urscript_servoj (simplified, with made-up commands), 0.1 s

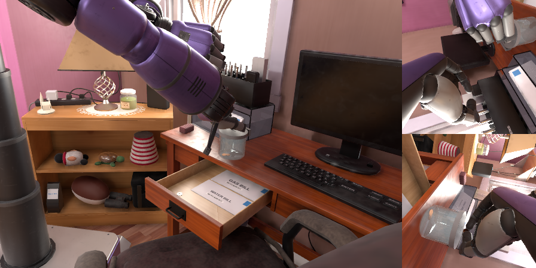R joints 66 4 -115 47 10 34 -11, 827 186 222, 61 61 -50, -70 72 3, 0, tips 30 64 196, 31 99 198, 11 77 113, -18 74 101, -38 72 91. L joints 53 43 -88 121 -14 -93 28, 729 352 415, 48 73 -49, -84 53 -3, 6, tips 29 -59 196, 36 -106 198, 5 -76 130, -17 -70 116, -37 -69 104. Torso joints 696. Camera 792 -865 622, -8 92 -39, 99 11 4
right: servoj([1.1446, 0.0670, -1.9998, 0.8142, 0.1826, 0.5986, -0.1935])
right: rq_move(255)
right: set_thumb([0.030, 0.064, 0.196])
right: set_index([0.031, 0.099, 0.198])
right: set_middle([0.011, 0.077, 0.113])
right: set_ring([-0.018, 0.074, 0.101])
right: set_little([-0.038, 0.072, 0.091])
left: servoj([0.9303, 0.7504, -1.5434, 2.1068, -0.2404, -1.6237, 0.4861])
left: rq_move(246)
left: set_thumb([0.029, -0.059, 0.196])
left: set_index([0.036, -0.106, 0.198])
left: set_middle([0.005, -0.076, 0.130])
left: set_ring([-0.017, -0.070, 0.116])
left: set_little([-0.037, -0.069, 0.104])
set_torso([0.696])

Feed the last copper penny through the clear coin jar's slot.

right: servoj([1.1400, 0.0653, -1.9982, 0.8112, 0.1818, 0.5976, -0.1966])
right: set_thumb([0.030, 0.067, 0.194])
right: set_index([0.032, 0.095, 0.197])
right: set_middle([0.011, 0.078, 0.113])
right: set_ring([-0.017, 0.074, 0.100])
right: set_little([-0.037, 0.072, 0.091])
